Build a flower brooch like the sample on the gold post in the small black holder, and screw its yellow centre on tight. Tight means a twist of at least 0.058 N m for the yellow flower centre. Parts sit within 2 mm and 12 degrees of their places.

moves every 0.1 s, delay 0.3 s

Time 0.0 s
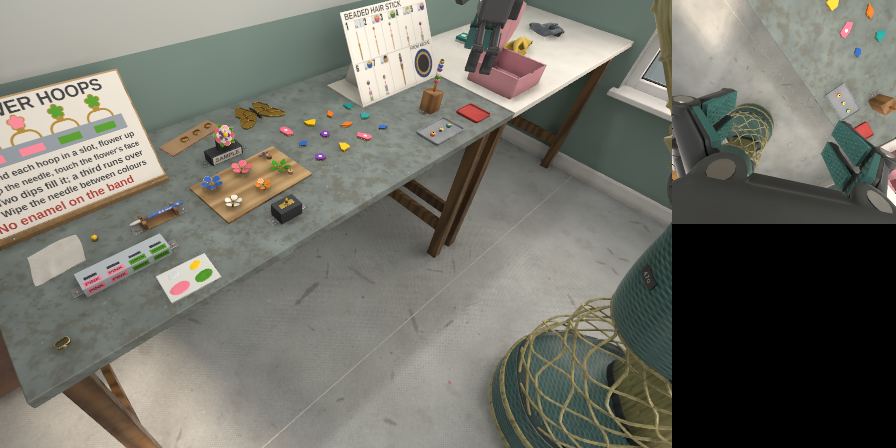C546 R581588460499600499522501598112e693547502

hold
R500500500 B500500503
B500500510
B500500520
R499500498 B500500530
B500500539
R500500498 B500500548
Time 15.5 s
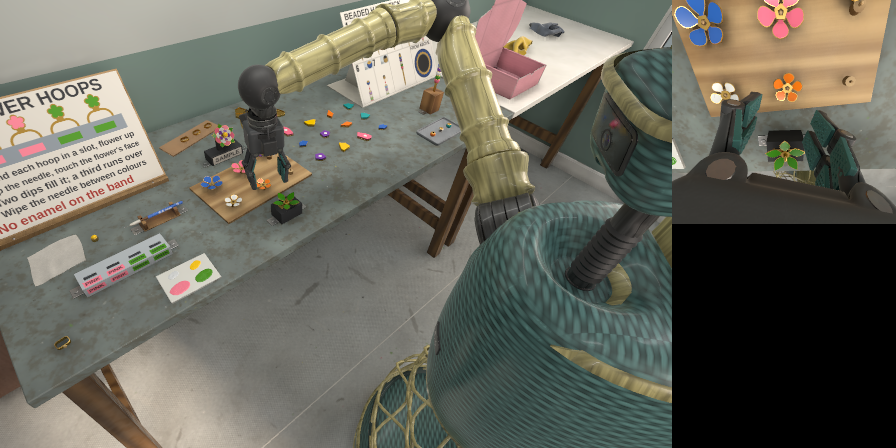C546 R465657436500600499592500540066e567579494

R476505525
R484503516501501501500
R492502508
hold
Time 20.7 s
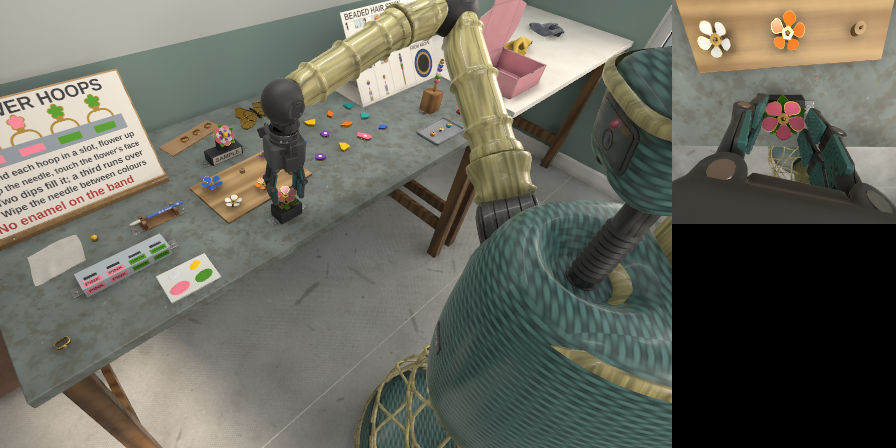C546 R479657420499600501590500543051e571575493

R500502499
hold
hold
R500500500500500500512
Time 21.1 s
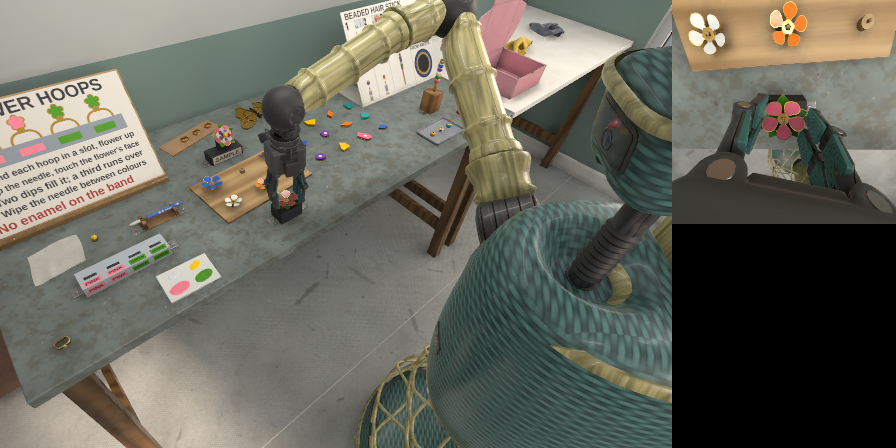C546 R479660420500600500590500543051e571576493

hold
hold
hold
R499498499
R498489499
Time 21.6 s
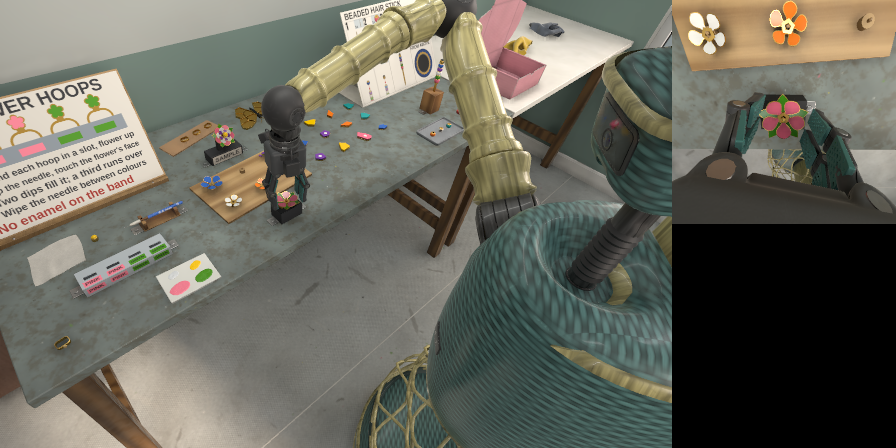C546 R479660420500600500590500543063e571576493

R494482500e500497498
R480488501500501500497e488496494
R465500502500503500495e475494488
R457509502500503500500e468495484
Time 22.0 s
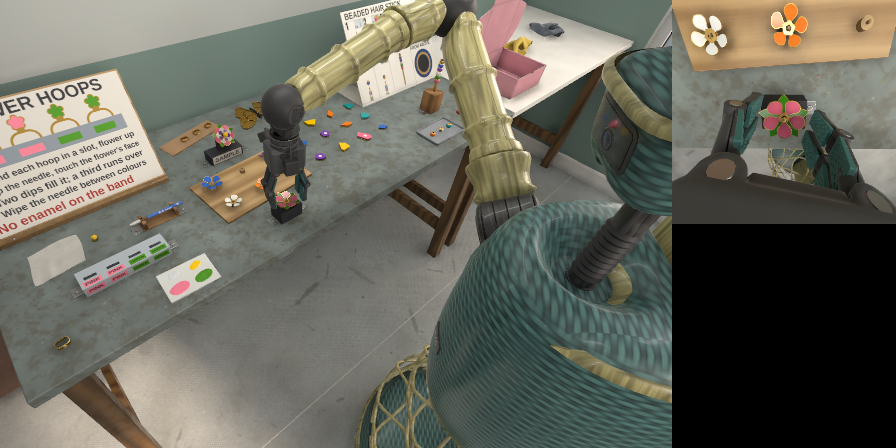C546 R479658420500600500590500543063e571575493

R456512502500502500500e466498484
R456513503500502500500e466500484
R459513502500502501497e469501486
R468510501500502501500e476502489
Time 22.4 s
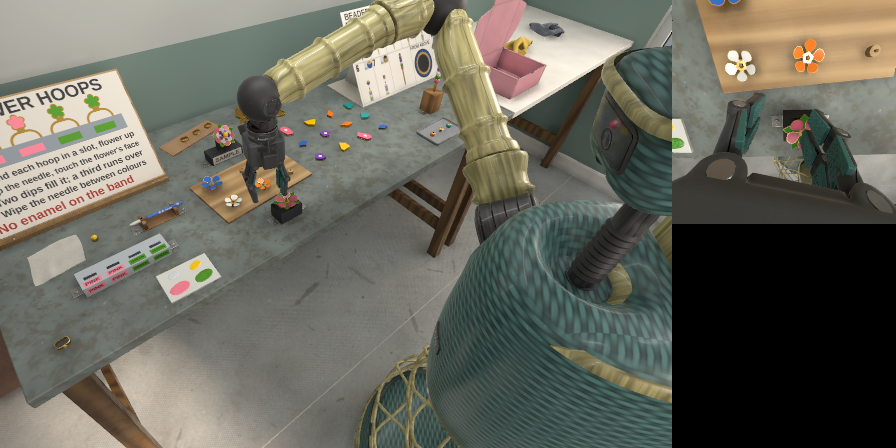C546 R468656421500600500591500541058e562573488

R480506501e485502493
R490502500500501501500e493501497
hold
hold
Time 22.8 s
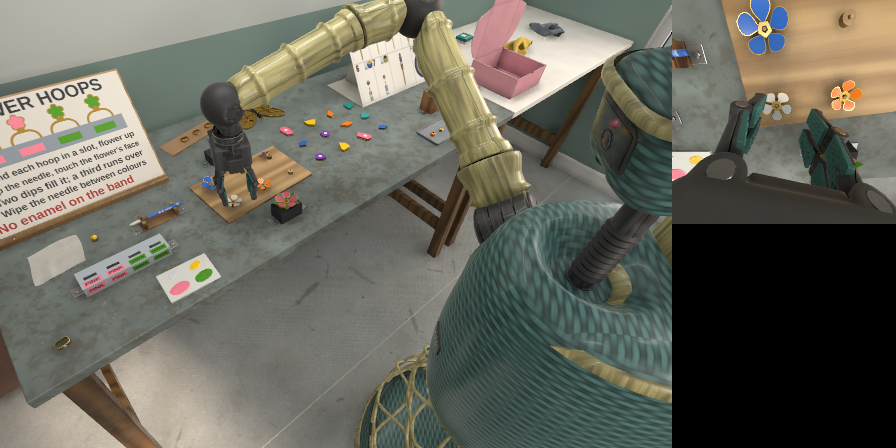C546 R449662423501600500593499538055e548573482

hold
R501504501
R501509502
R500510501
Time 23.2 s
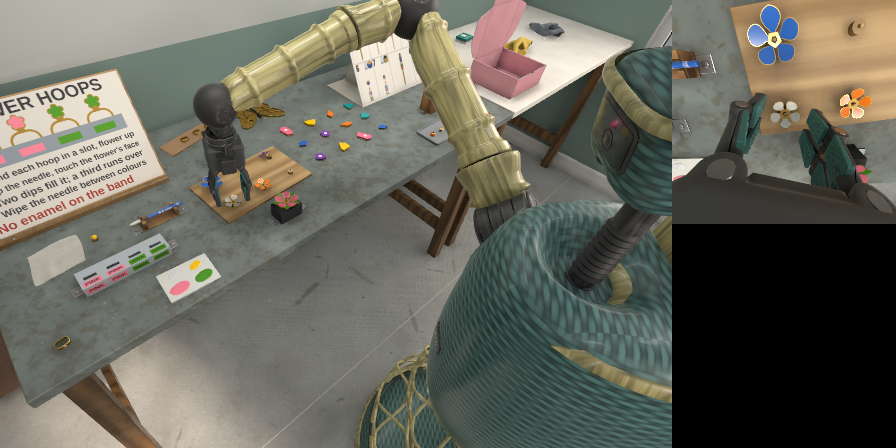C546 R446662423500600500593500537055e546574481

R500509500
hold
hold
R500500500500500500482
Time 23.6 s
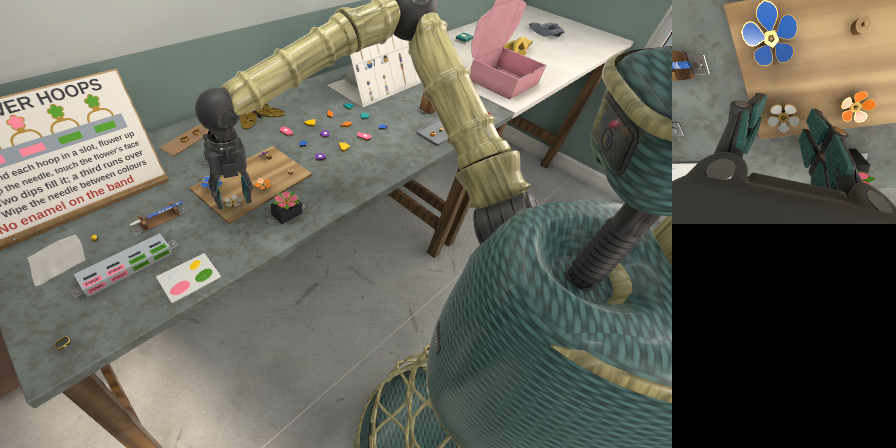C546 R446666424500600500593500537055e545574482

hold
hold
hold
hold
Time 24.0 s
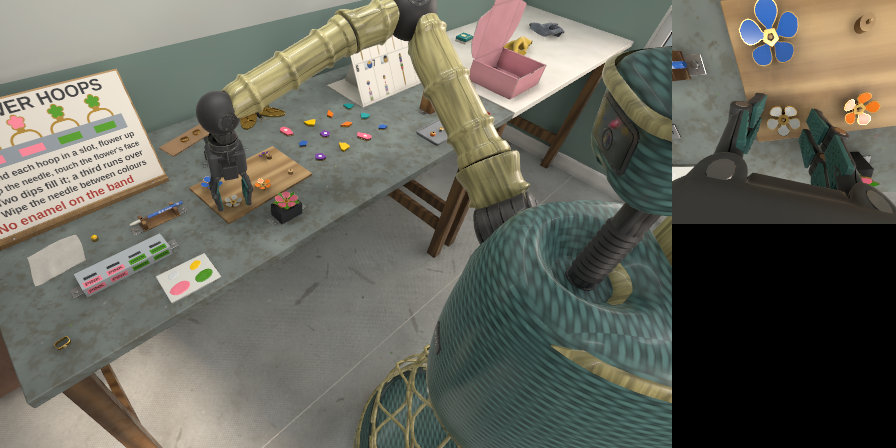C546 R446667424500600500593500537055e545575482

hold
R501488499
R503478499500498500500e508495501
R511475498500489500500e513499506
R520480498500478500500e518503512
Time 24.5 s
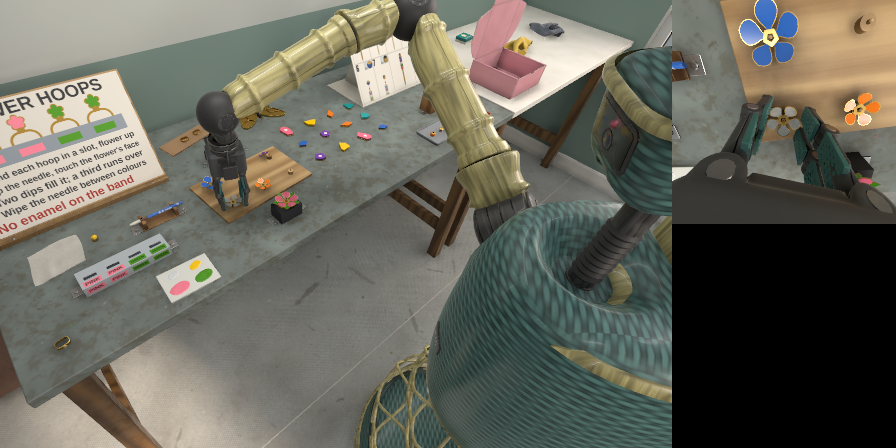C546 R446667424500600500593500537039e545575482

R529487497500468500500e521508517
R535492496500463500500e523513520
R531496497500467499500e519513517
R522498498500476499500e513509511
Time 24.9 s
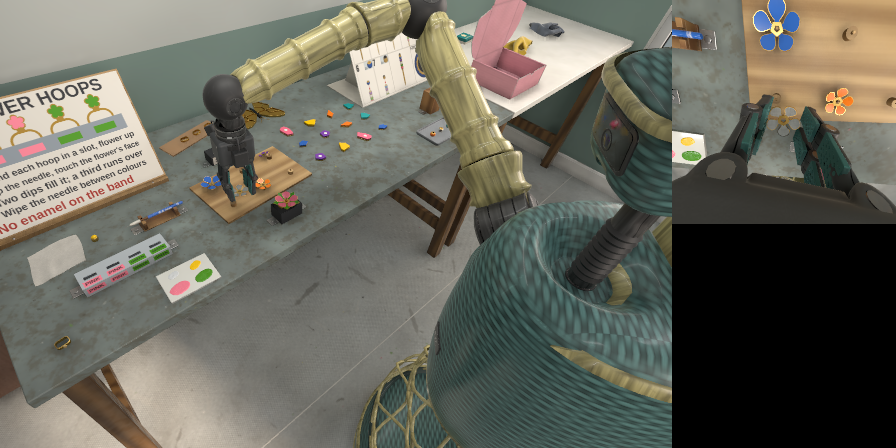C546 R453657423500600500582500558039e551574484

R511499498500487499500e507505506
R504499499
R500500499500499500500
hold
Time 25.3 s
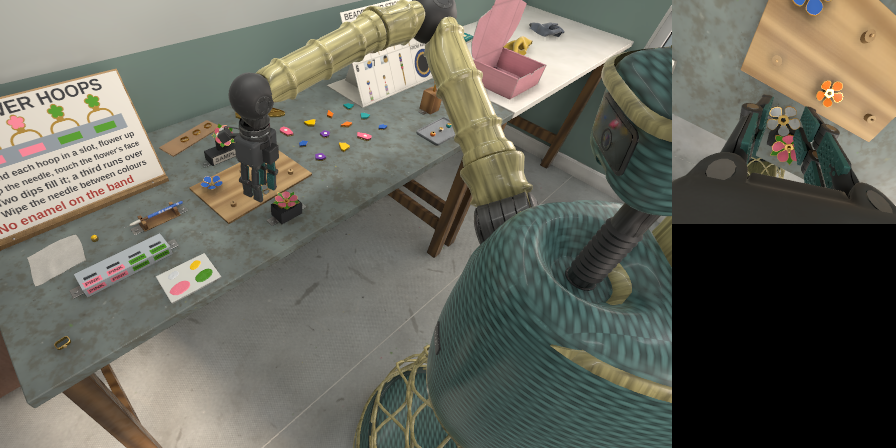C546 R464655422499600500551500586039e560579492

hold
R512500499
R523500498
R530500498
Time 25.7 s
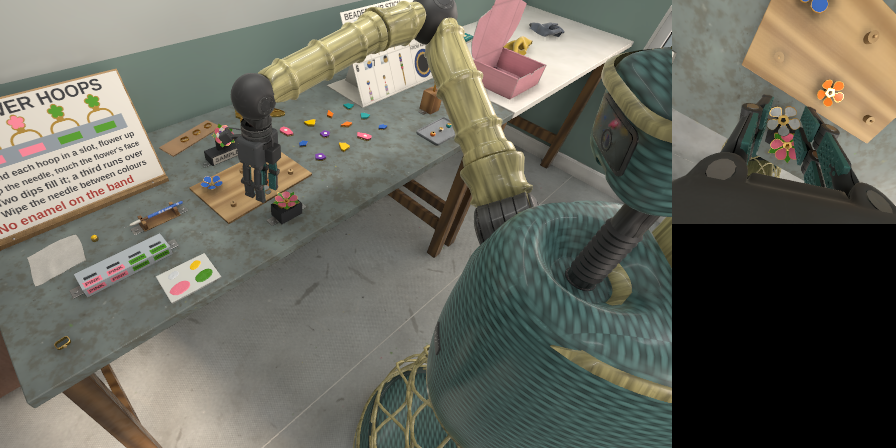C546 R465655422500600500547500588039e560580492

R530501498e519507510
R521503498501500499500e511508508
R511505499e504505504
R504508499
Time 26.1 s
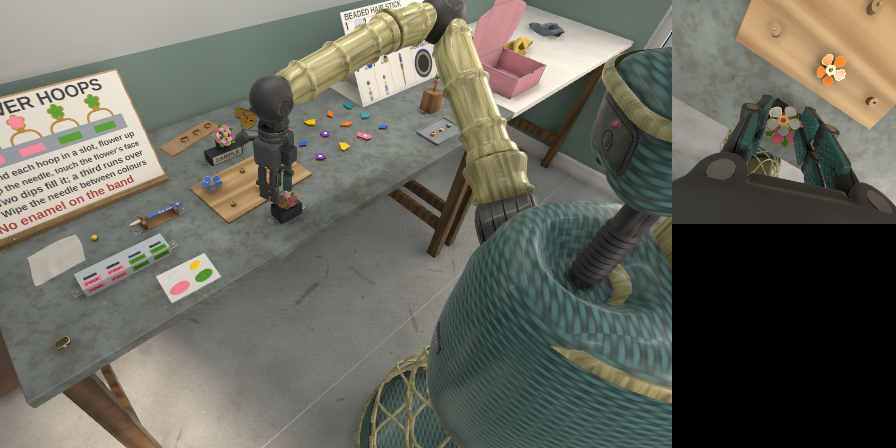C546 R475656421499600500547501588039e566580495

R501508499
hold
hold
R500500500
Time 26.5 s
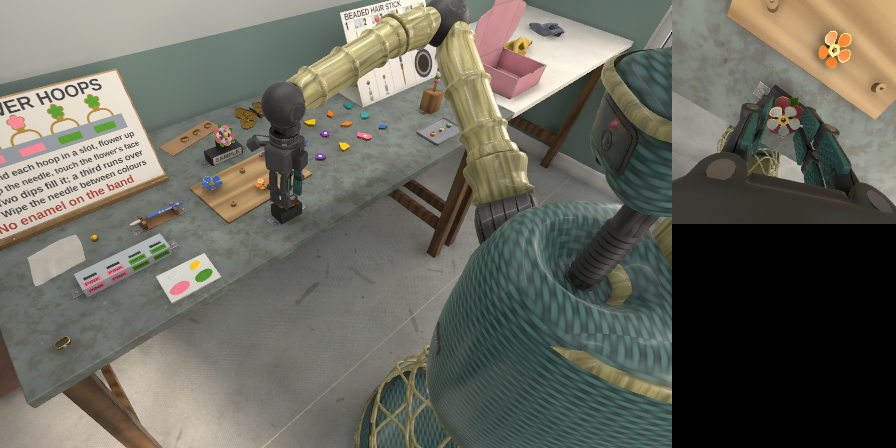C546 R480658420500600501547500588039e569583497

hold
R500500500500500500512
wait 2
R500500499
R500498499
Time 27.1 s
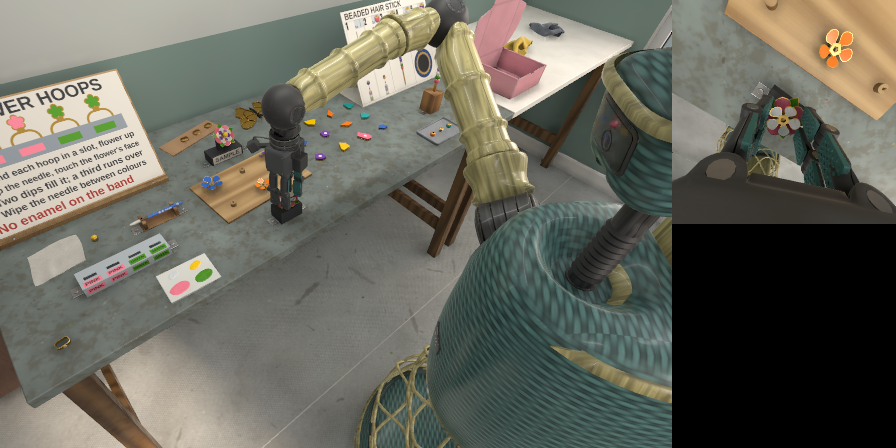C546 R479659420500600500547500588039e569583497

R499488502
R497480507500499500500
R492486521500497500500
R485497535500496500496e508516511
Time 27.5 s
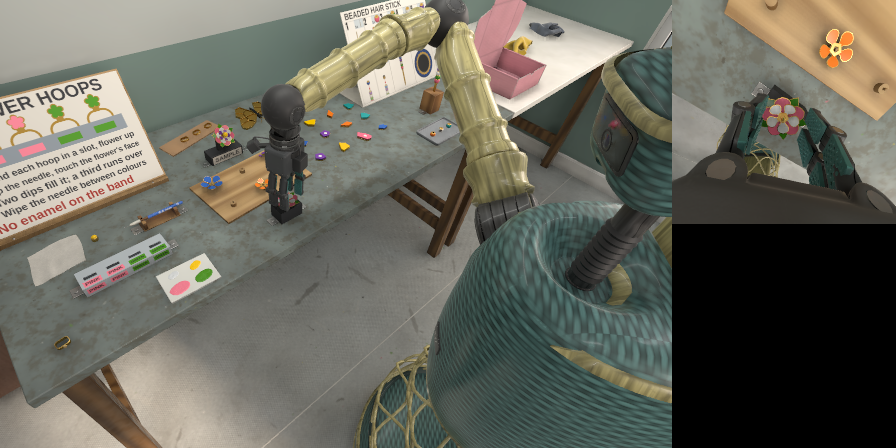C546 R479659420500600500547500588051e569583497

R482505543500496500500e507520513
R482508545500495500500e506518511
R482508545500495500500e505516509
R482509545501495500497e504515507
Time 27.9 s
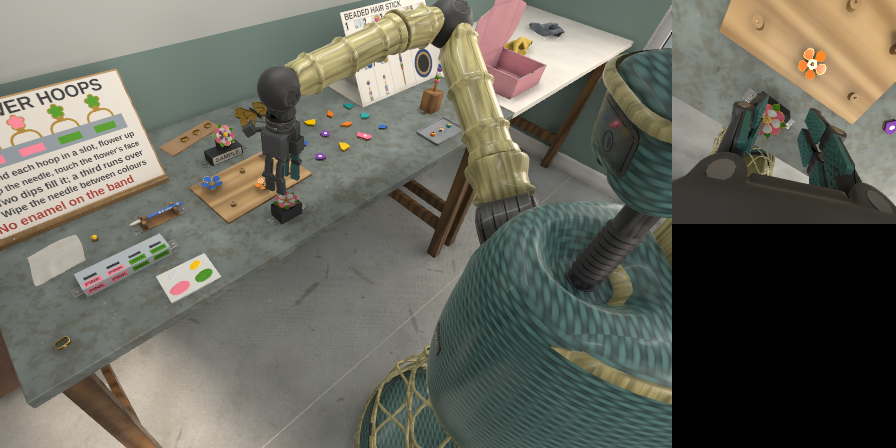C546 R476653430500600500544500590048e573586499

R482510545501495500500e502514506
R481509545501495500500e501513506
R482508544501495501500
R483508541501496501500
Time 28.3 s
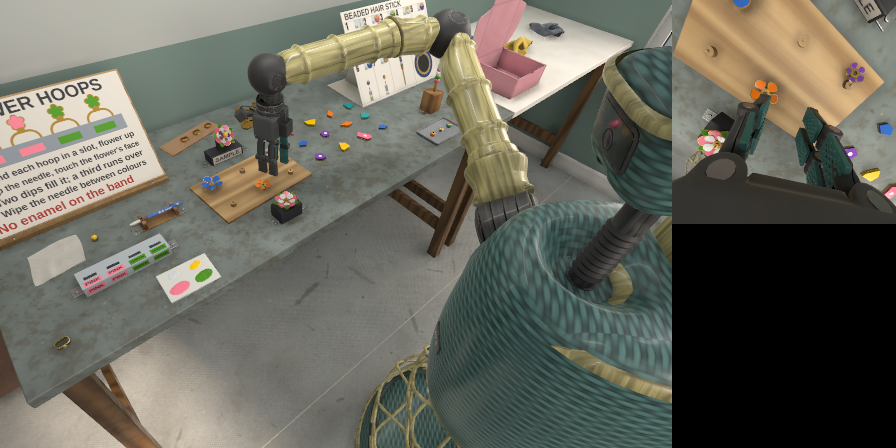C546 R468657450500600499537500593044e575593504

R487506531501497500500
R491504520501498500497
R496501509
hold
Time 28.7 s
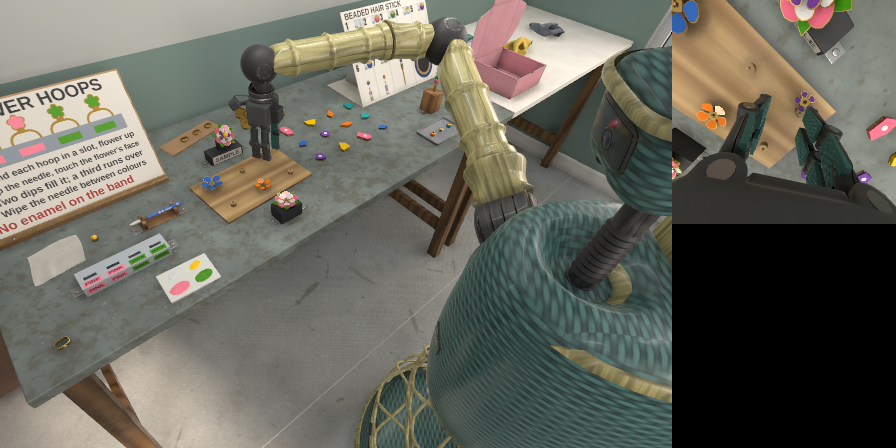C546 R461661470500600499530501595044e575598506

hold
hold
hold
hold
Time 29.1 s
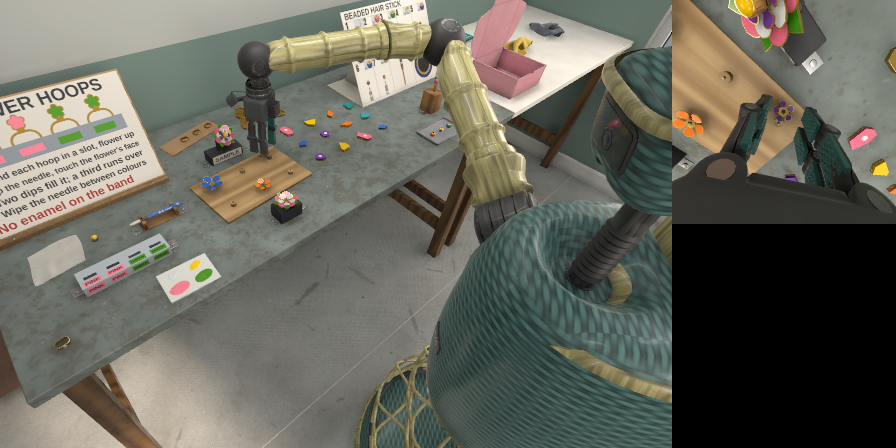C546 R459662476500600500529500596041e574598506

R499508500
R498516500500501500500
R498517500e498507502
R500512500500501500500e499507502
R501506499
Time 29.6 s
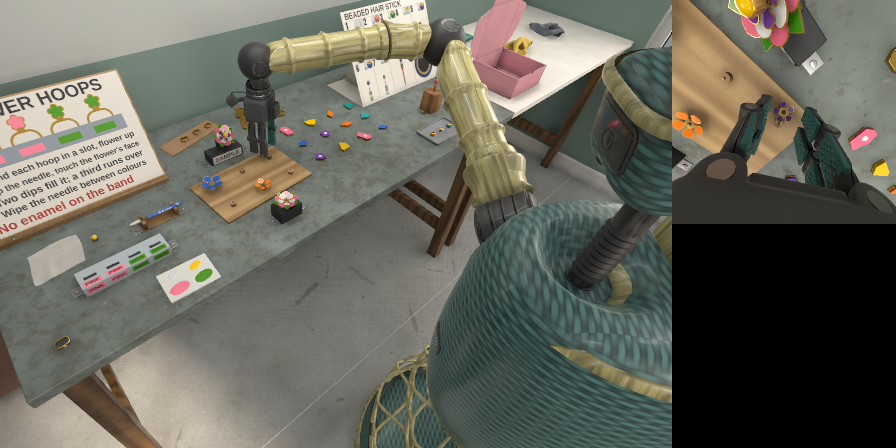C546 R458664476500600500529500596041e574599506

hold
hold
R500499500500500500484
hold
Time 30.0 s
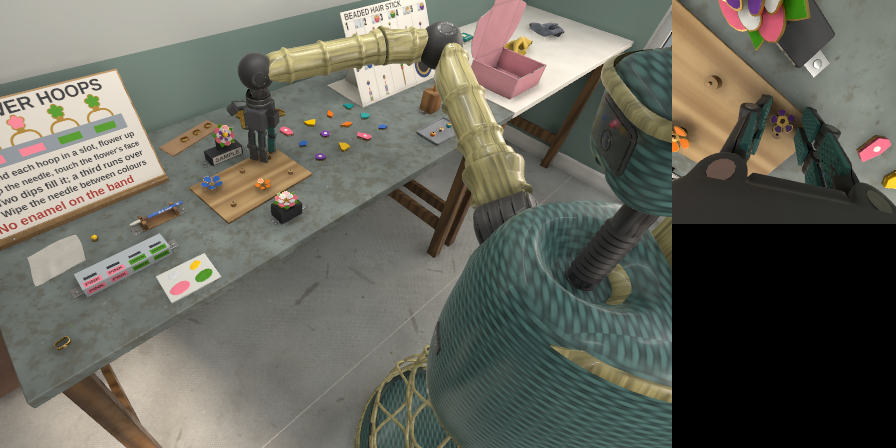C546 R458670476500600500530500595041e573601506

hold
R500500499
hold
hold
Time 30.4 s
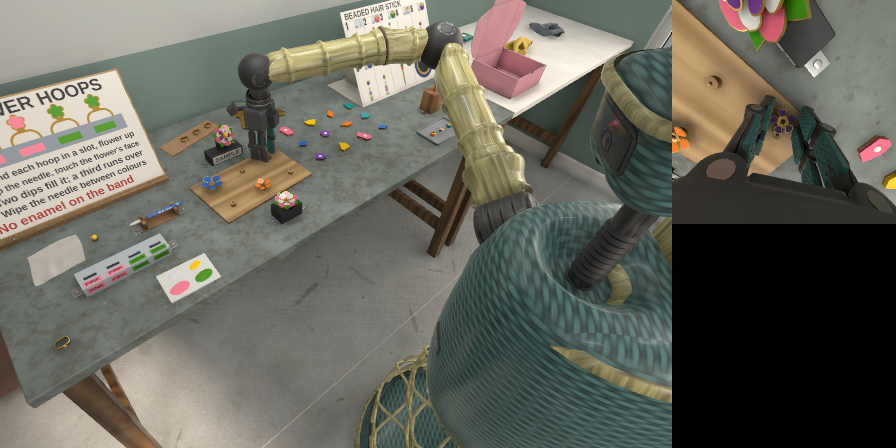C546 R458670476500600500530500595027e573601506

R498499500
R495498500
R494499500
R494500501500500500515
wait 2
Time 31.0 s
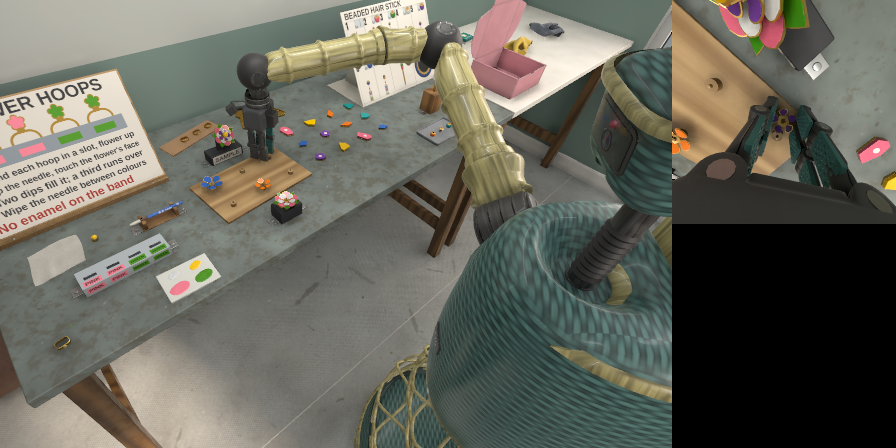C546 R457669476500600500530500595027e572600506

hold
hold
hold
R500499498500494501500
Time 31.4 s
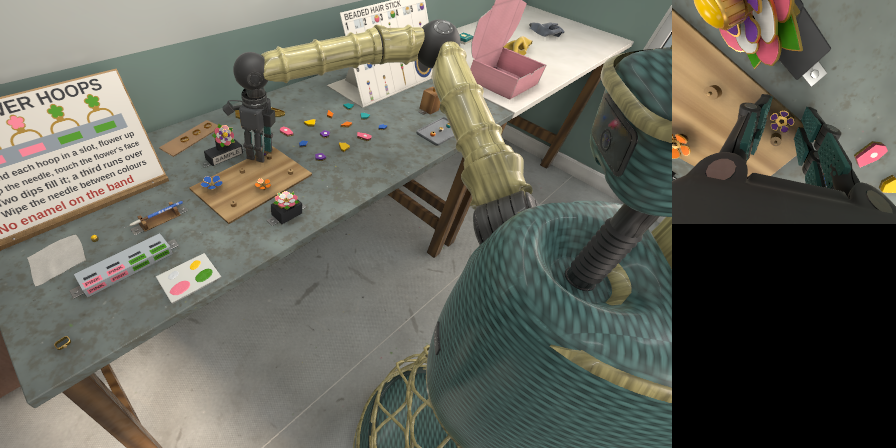C546 R456670476500600500530500595042e571600505

R501499497500488501500
R501499497500485500500
R501499497501484500500
R500500497501486500500e499503501
R500501498500490500500
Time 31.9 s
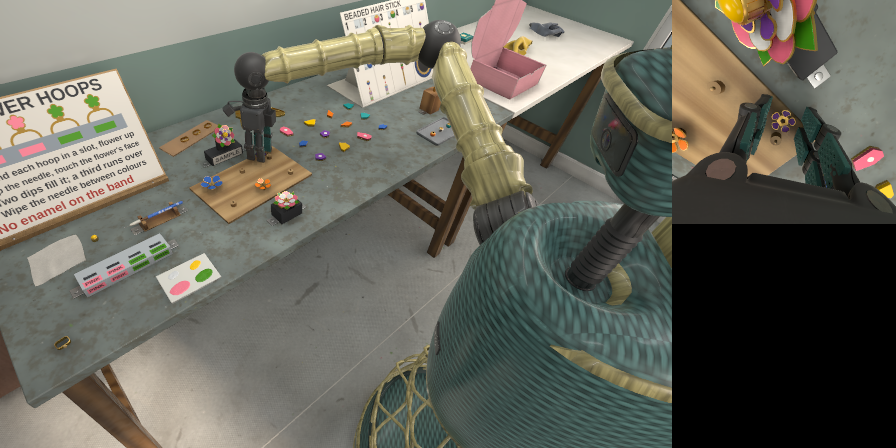C546 R456669476499600500521500598042e571600506

R501501499
hold
R500499499500500500500
R500500499500500500483
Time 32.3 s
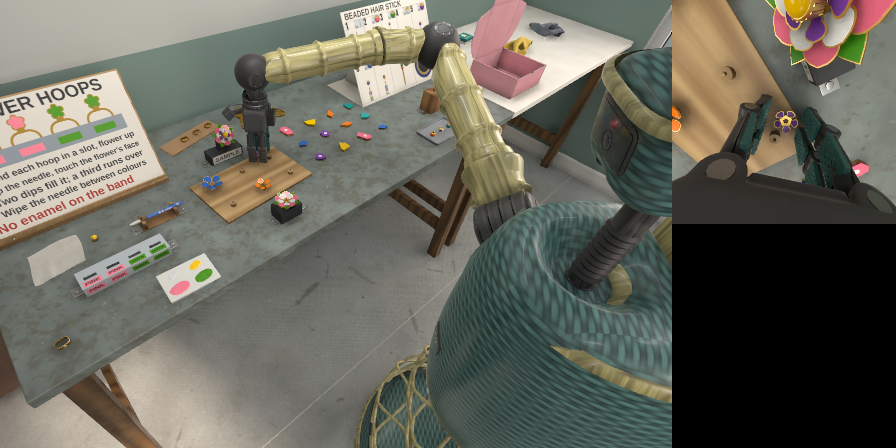C546 R456670475499600501501499600042e571601506

R500500500
hold
hold
hold
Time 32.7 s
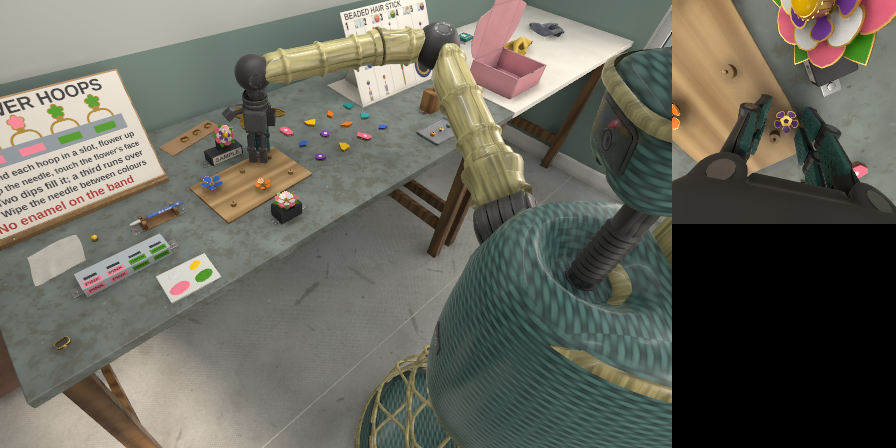C546 R456670475499600500500500600041e571601506

hold
R500488499
R500477497
R502472490500499500500
R504474481500498500500e499491496
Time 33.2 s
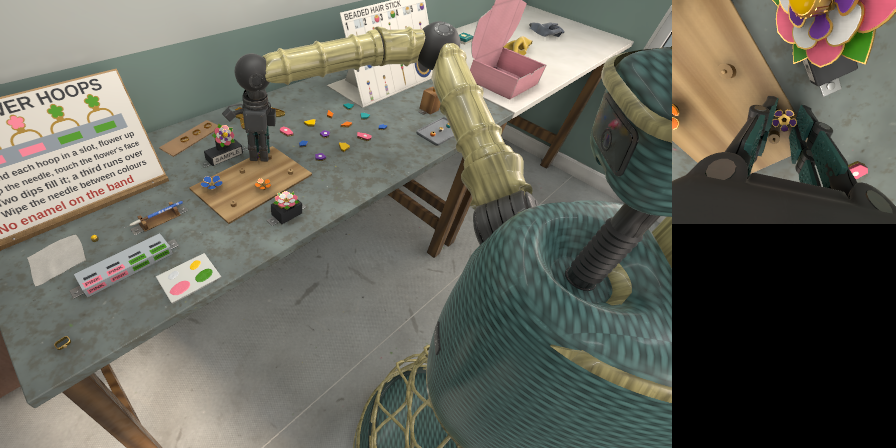C546 R456669475500600500500500600028e571601506

R506483467500497499500e496492496
R508492456500496499500
R509497450500495500500
R510497449500495500500
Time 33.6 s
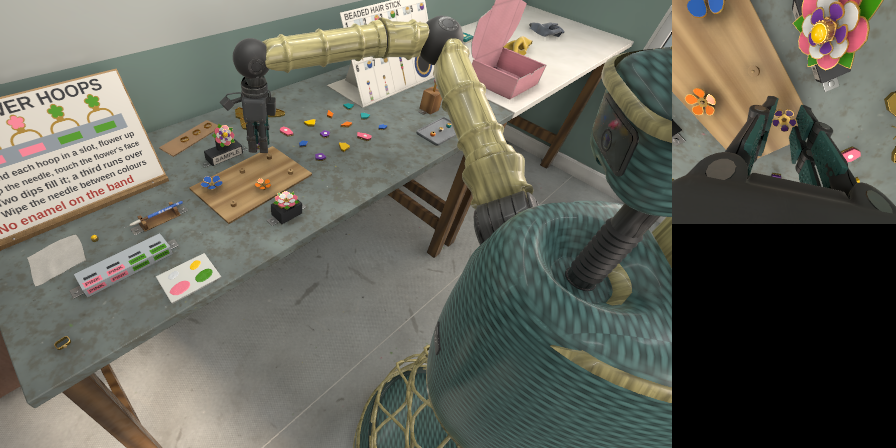C546 R457658469499600500498500600028e572597505

R511498449500495500500e488488491
R510499450500495500500e487490491
R509499452499495500500e486488489
R508498454499496500500e486486488
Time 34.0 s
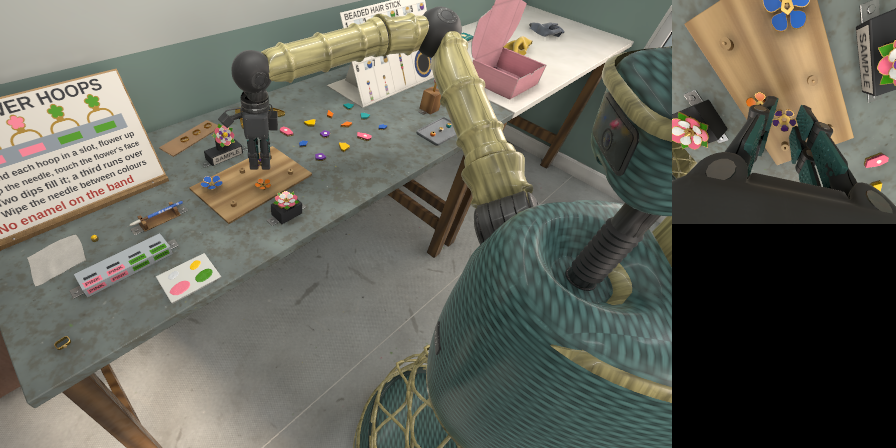C546 R461657447500600501491499600028e568591501

R507498464499497500500e488489490
R505499476499498499500e492493493
R502500489
R500500497
